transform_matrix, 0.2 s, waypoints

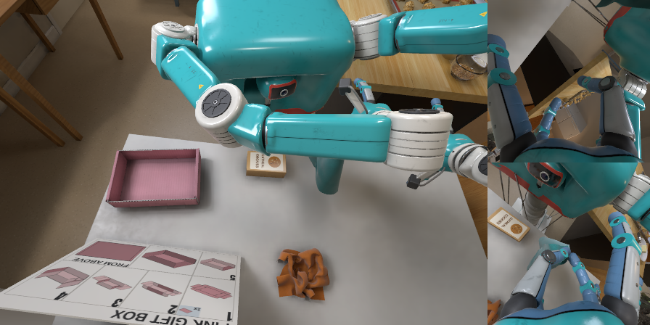R 338 109 1098, -69 18 -70, 22 98 3, 0, tips 0 -5 124, 76 0 121, 0 7 124, -75 0 122. L 381 292 1042, -69 18 -70, -22 -97 -4, 40, tips 0 27 123, 96 0 108, 0 -26 123, -96 0 109. Base. Camera 620 -178 1488, -46 10 -88, 13 99 5
right matrix: -0.692 0.219 -0.688 0.338 0.131 0.975 0.179 0.109 0.710 0.034 -0.703 1.098; gripper: 0.000; thumb: 0.000 -0.005 0.124; index: 0.076 0.000 0.121; middle: 0.000 0.007 0.124; ring: -0.075 0.000 0.122
left matrix: 0.693 -0.221 -0.686 0.381 -0.130 -0.975 0.183 0.292 -0.709 -0.038 -0.704 1.042; gripper: 0.040; thumb: 0.000 0.027 0.123; index: 0.096 0.000 0.108; middle: 0.000 -0.026 0.123; ring: -0.096 0.000 0.109
base: 0.000 0.000 0.000

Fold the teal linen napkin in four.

right matrix: -0.692 0.220 -0.688 0.338 0.131 0.975 0.179 0.109 0.710 0.034 -0.704 1.099; thumb: 0.000 0.012 0.113; index: 0.075 0.000 0.122; middle: 0.000 -0.014 0.109
left matrix: 0.695 -0.223 -0.684 0.382 -0.130 -0.974 0.185 0.293 -0.707 -0.040 -0.706 1.041; thumb: 0.000 0.026 0.123; index: 0.097 0.000 0.108; middle: 0.000 -0.027 0.122; ring: -0.097 0.000 0.109
